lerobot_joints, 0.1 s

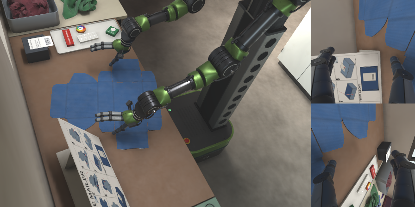R joints -7 7 79 -5 -75 26, 627 -207 91, 75 -24 -61, 58 -19 79, 126, tips 0 -75 146, 12 74 147, -12 74 147. L joints 2 23 53 9 -56 -24, 743 190 97, 84 -27 -47, -45 15 -88, 126, tips 0 75 145, 12 -74 147, -12 -74 147. Torso joints 772. Base. Camera 967 818 1223, -34 -48 -81, -90 41 14
{"right_j1.pos": -7.4, "right_j2.pos": 7.0, "right_j3.pos": 79.2, "right_j4.pos": -5.2, "right_j5.pos": -75.0, "right_j6.pos": 26.1, "right_grip.pos": 100, "right_thumb_x.pos": 0.0, "right_thumb_y.pos": -74.9, "right_thumb_z.pos": 145.6, "right_index_x.pos": 11.5, "right_index_y.pos": 73.7, "right_index_z.pos": 146.7, "right_middle_x.pos": -11.5, "right_middle_y.pos": 73.7, "right_middle_z.pos": 146.7, "left_j1.pos": 2.2, "left_j2.pos": 23.0, "left_j3.pos": 53.3, "left_j4.pos": 8.9, "left_j5.pos": -55.7, "left_j6.pos": -23.9, "left_grip.pos": 100, "left_thumb_x.pos": 0.0, "left_thumb_y.pos": 75.2, "left_thumb_z.pos": 145.4, "left_index_x.pos": 11.5, "left_index_y.pos": -74.1, "left_index_z.pos": 146.5, "left_middle_x.pos": -11.5, "left_middle_y.pos": -74.1, "left_middle_z.pos": 146.5, "t1.pos": 771.5, "forward.pos": 0.0, "left.pos": 0.0, "turn_left.pos": 0.0}

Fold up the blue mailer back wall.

{"right_j1.pos": -7.7, "right_j2.pos": 8.1, "right_j3.pos": 75.0, "right_j4.pos": -5.5, "right_j5.pos": -72.4, "right_j6.pos": 26.1, "right_grip.pos": 100, "right_thumb_x.pos": 0.0, "right_thumb_y.pos": -74.8, "right_thumb_z.pos": 145.6, "right_index_x.pos": 11.5, "right_index_y.pos": 73.6, "right_index_z.pos": 146.8, "right_middle_x.pos": -11.5, "right_middle_y.pos": 73.6, "right_middle_z.pos": 146.8, "left_j1.pos": 2.5, "left_j2.pos": 24.8, "left_j3.pos": 47.4, "left_j4.pos": 9.5, "left_j5.pos": -51.7, "left_j6.pos": -24.9, "left_grip.pos": 100, "left_thumb_x.pos": 0.0, "left_thumb_y.pos": 75.2, "left_thumb_z.pos": 145.4, "left_index_x.pos": 11.5, "left_index_y.pos": -74.1, "left_index_z.pos": 146.5, "left_middle_x.pos": -11.5, "left_middle_y.pos": -74.1, "left_middle_z.pos": 146.5, "t1.pos": 771.5, "forward.pos": -0.1, "left.pos": 0.1, "turn_left.pos": 0.0}
